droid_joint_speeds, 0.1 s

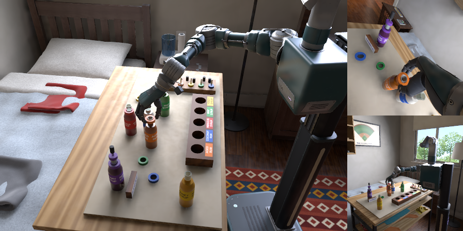R joints 76 44 -82 103 52 -65 51, 596 -89 166, 0 0 -100, 97 24 0, 36, tips 15 20 125, 24 72 125, 7 72 126, -10 42 59, -21 41 53. Torso joints 720. Base. Camera 630 845 934, -11 -77 -63, -99 13 2

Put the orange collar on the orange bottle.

[-0.11, -0.02, -0.03, -0.03, -0.12, 0.08, 0.04, 0.78, 0.000, 0.000, 0.000, 0.000, 0.000, 0.000, 0.000, 0.000, 0.000, 0.000, 0.000, 0.000, 0.000, 0.000, 0.000, 0.001, 0.000, 0.000, 0.00]
